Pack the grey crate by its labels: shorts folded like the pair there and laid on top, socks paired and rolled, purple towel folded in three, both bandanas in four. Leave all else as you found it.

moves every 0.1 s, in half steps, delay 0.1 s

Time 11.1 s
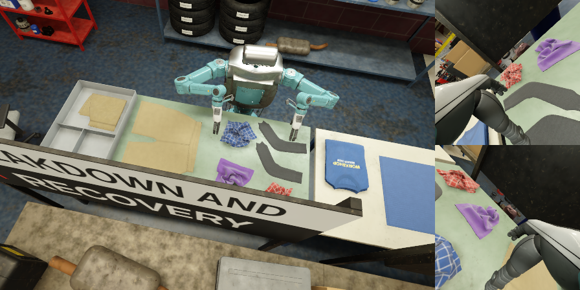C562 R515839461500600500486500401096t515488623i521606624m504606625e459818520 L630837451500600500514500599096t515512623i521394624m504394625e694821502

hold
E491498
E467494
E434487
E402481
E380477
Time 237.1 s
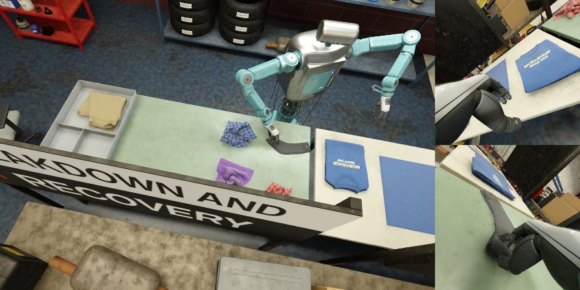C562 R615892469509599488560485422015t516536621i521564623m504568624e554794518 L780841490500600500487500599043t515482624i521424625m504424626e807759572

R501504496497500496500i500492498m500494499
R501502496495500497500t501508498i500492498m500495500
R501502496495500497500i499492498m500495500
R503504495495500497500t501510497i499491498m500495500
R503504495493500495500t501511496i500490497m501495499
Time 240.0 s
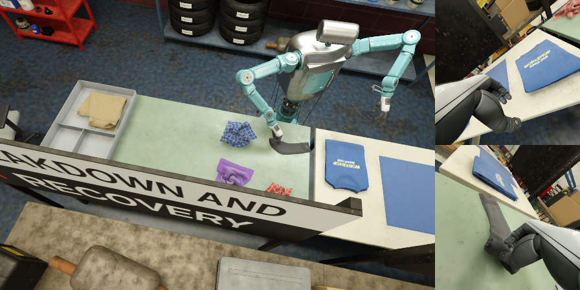C562 R619885465501600497564497423002t516541623i520558625m504556625e554793518 L780841490500600500487500599043t515482624i521424625m504424626e807759572

R511488494523492521500
R513490490525492523500m500494497e524504454
R515490490525492523500
R517492490523492523500
R516492488523492523500
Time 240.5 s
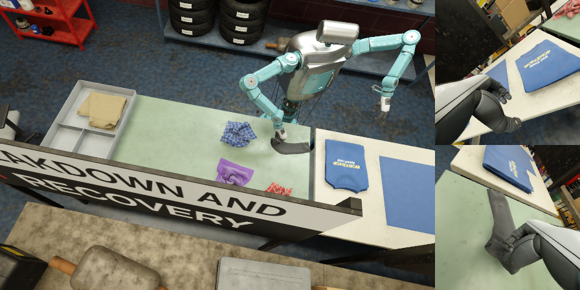C562 R621881464481597518567526430001t516540623i520558625m504556624e559794508 L780841490500600500487500599043t515482624i521424625m504424626e807759572

R516494488523492523500t501518492
R516498488523492523500
R516498486523494521500
R518500487521494523500
R518502487519492524500
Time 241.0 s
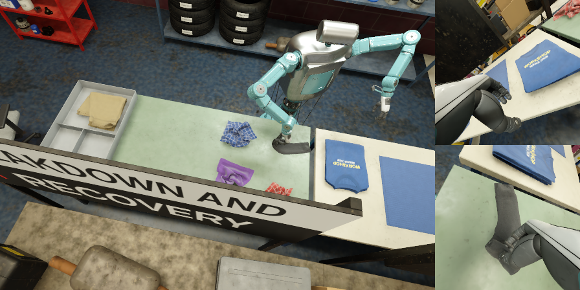C562 R625880461461585535563553443001t516540623i520558625m504556624e571793492 L780841490500600500487500599043t515482624i521424625m504424626e807759572

R518506487520490526500
R518510487520490526500
R519512489520490526500t501519492
R518514487518490526500
R518516487518488526500
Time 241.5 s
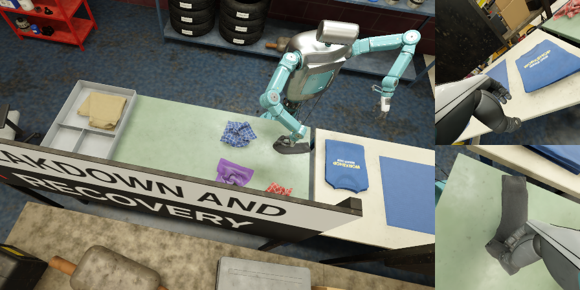C562 R629881458439566544553575460001t516540623i520557625m504556624e589796480 L780841490500600500487500599043t515482624i521424625m504424626e807759572

R518520487518488526500i500485494
R519520489517490524500
R515516492513492518500
R511510492508494513500
R506506497
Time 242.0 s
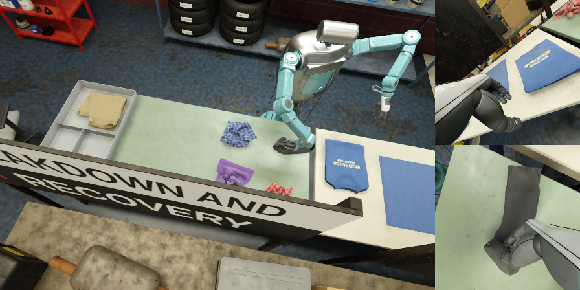C562 R633885456424545546539589476001t517540623i521557625m504556624e610802473 L780841490500600500487500599043t515482624i521424625m504424626e807759572

hold
R500500500500500500500
hold
R500500500
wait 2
R504502499499498496500
R508504497497492492500
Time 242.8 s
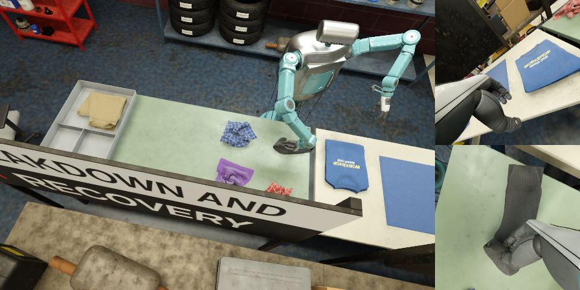C562 R633885456423544546537590477001t517540623i521557625m504556624e613803473 L780841490500600500487500599043t515482624i521424625m504424626e807759572

R512506496494486489500
R514508496492484485500t501519492
R510508499489488479500t501516493i500487495m500495498
R504504499486492474500t499506498i500494498m500499500
R502502500486496470500t498497501i500501500m500503501
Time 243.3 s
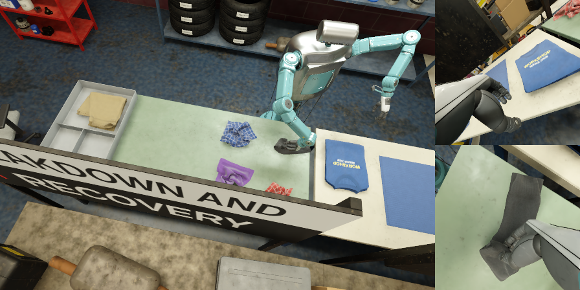C562 R636888454425555536550583477001t517540623i521557625m504556624e609802474 L780841490500600500487500599043t515482624i521424625m504424626e807759572

R502502498486498470500t498495501i499502500e446486515
R502504498488500469500t498492501i500505500m500506501
R504504499488500469500t499495501i500502500m500503501
R504504499486500470500t499492500i500505500m500505500
R504502499486500468500t500499500i500501500m500501500
